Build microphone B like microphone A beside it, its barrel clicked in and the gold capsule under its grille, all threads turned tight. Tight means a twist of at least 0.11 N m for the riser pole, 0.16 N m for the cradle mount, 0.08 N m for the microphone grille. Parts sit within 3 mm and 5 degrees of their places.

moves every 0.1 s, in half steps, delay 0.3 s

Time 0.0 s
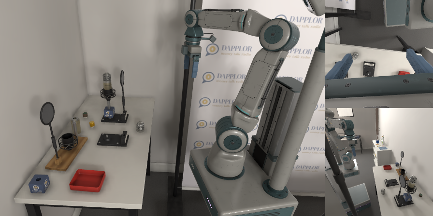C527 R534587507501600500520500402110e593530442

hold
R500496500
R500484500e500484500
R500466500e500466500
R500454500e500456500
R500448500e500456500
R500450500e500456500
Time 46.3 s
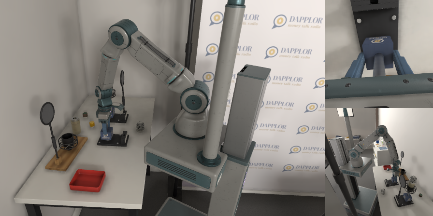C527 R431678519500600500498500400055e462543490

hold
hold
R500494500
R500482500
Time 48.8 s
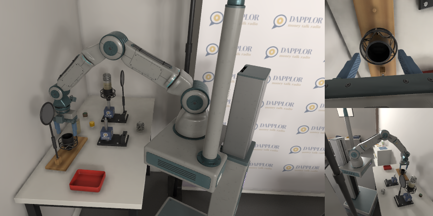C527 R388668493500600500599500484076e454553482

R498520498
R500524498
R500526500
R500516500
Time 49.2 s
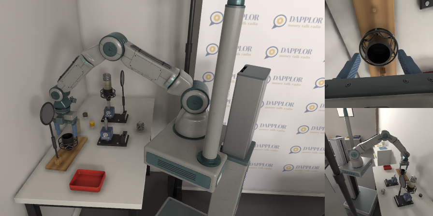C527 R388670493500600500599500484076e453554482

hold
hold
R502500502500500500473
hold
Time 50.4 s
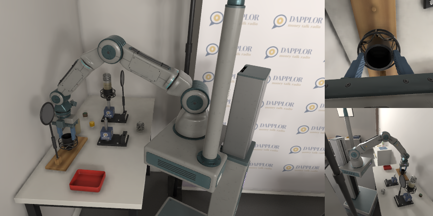C527 R387674493500600500599500484056e452557482

R518424511500478500500
R531420519500456500500
R545428527500436500500e549438529
R554440532500426498500e552442534
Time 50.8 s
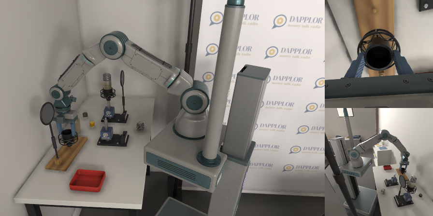C527 R389666493500600501599500489056e454552483

R556446534500424498500e553448538
R556452536500422500500e555452542
R559454537500422500500e559454539
R563458537500422500500e561458537
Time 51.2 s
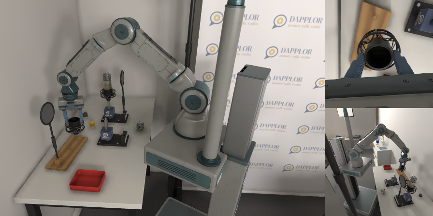C527 R398652499500600501594500535056e464539488

R563460539500422500500e562462535
R565464538498422500500e566468548
R565466538498424500500e570476560
R561472537500438498500e572488573
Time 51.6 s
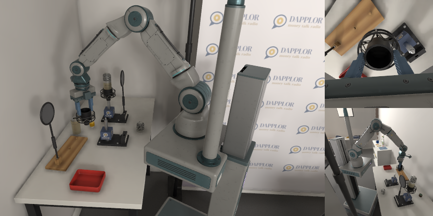C527 R411643507500600501559500581056e477529496

R556478534500452498500e576506593
R547490531500466500500e569516590
R537502527500482502500e549516563
R525514514500492500500e522514537
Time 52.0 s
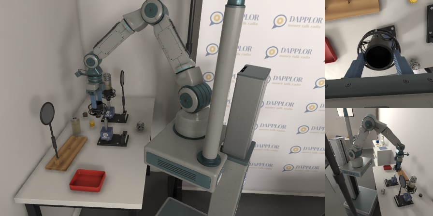C527 R424636514500600500513500599056e492524508

R511522502e504516524
R502518500e496514515
R500508500
hold
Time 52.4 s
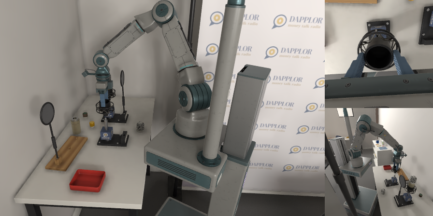C527 R431637519500600500500500600056e502527522

hold
R498500500
Re502508512
R498502500
R498504502e503512516
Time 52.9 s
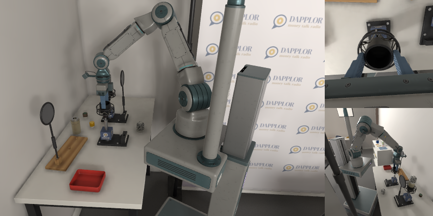C527 R431639519500600500500500600056e502529524

R500506500e503514518
R500508500e503514518
R500510500e501514516
R500512500e500514514
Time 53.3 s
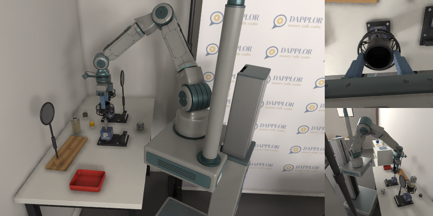C527 R431640519500600500500500600056e502531527

R500510502
R500508502
R500506500
R502504502
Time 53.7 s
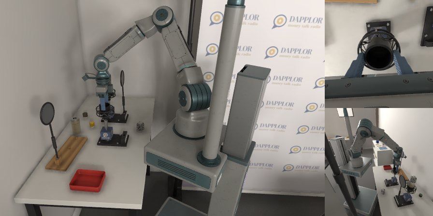C527 R431642519500600500500500600056e502534530

hold
hold
R500504502500524500500
R500504502500552500500
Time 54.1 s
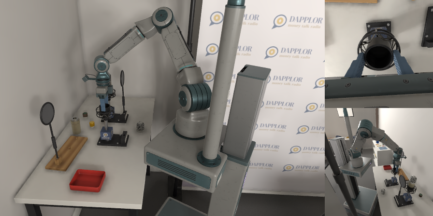C527 R430643519500600500500500600056e502535531

R500504502500580500500
R500504502500598498500
R500504502500608498500
R500504502500610498500
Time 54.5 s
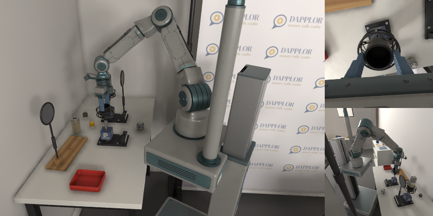C527 R430643519500600500524500597056e501533529

R500504502500612500500
R500504502500612500500
R500504502500610498500
R500504502500610498500
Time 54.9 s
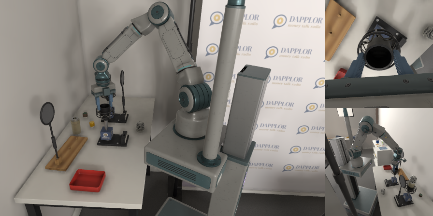C527 R430643519500600500585500552056e498529521

R500504502500610498500
R500504502500610498500
R500504502500610498500
R501504504500610498500
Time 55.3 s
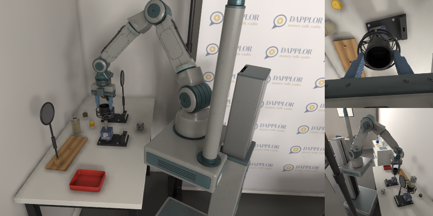C527 R430643519500600500597500475056e495525513

R501504504500610498500
R501502504500610498500
R500502502500610498500
R500502502498610498500
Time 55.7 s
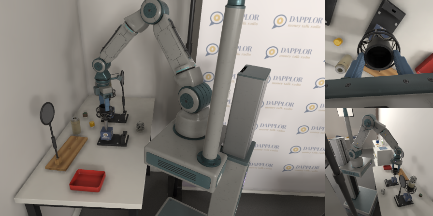C527 R430643519499600500550501413056e492523506

R500502502498612498500
R500502502498610500500
R500502502498610500500
R500502502498610500500
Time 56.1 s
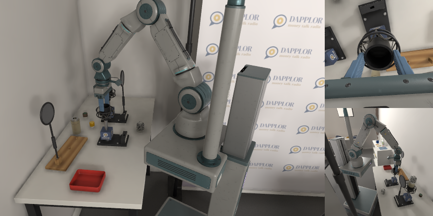C527 R430643519500600501473501404056e489522499

R500502502498610500500
R500502502498610500500
R500502502498610500500
R500502502500610502500
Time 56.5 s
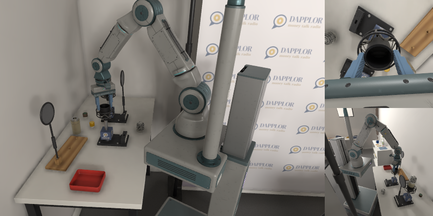C527 R431643519501600500412501452056e485522492

R500502502500610502500
R500502502500610500500
R498502502500610500500
R500500502500610500500
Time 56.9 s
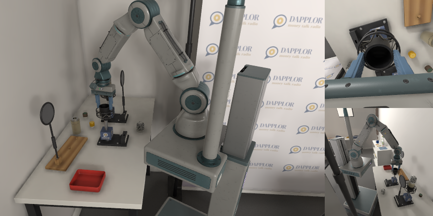C527 R431643519500600500405501530056e482522486

R498500502500610500500
R498500500500606500500
R498500502500590500500
R498500502500568500500
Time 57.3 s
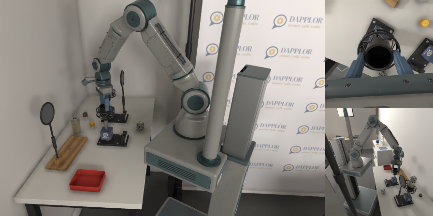C527 R431643519500600499455501589056e479523479

R498500502500538500500
hold
hold
R498500502500500500510
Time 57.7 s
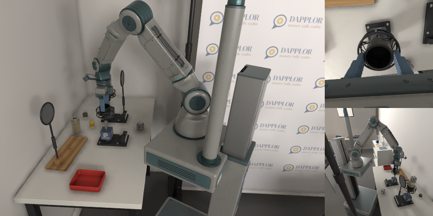C527 R431643519500600500512500599056e476525473

hold
R500502500500496500500
R500500500500476500500
R500498500500450500500
